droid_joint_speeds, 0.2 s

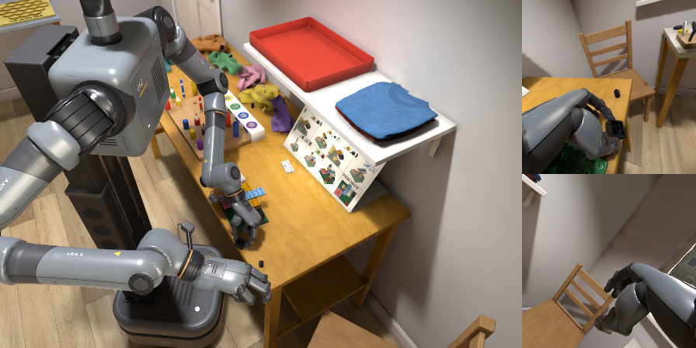R joints -50 53 32 129 -139 25 -153, 419 -413 298, 47 -6 -88, 87 -15 47, 44, tips 17 16 124, 26 77 125, 6 77 125, -13 40 67. L joints 26 29 -89 94 -9 -40 98, 354 -99 22, -18 -34 -92, -94 32 7, 15, tips 16 -24 123, 25 -67 124, 6 -45 64, -13 -42 57. Torso joints 772. Base. Camera 465 -776 1045, -5 69 -72, 100 8 1

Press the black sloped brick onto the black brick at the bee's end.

[0.00, 0.01, 0.00, -0.01, 0.01, -0.01, 0.00, 0.53, 0.000, 0.000, 0.000, 0.000, 0.000, 0.000, 0.000, 0.000, 0.000, 0.000, 0.000, 0.000, 0.07, -0.07, -0.08, 0.08, -0.10, -0.39, -0.14, 1.00, 0.000, 0.000, 0.000, 0.000, 0.000, 0.000, 0.000, 0.000, 0.000, 0.000, 0.000, 0.000, 0.000, 0.000, 0.000, 0.00]
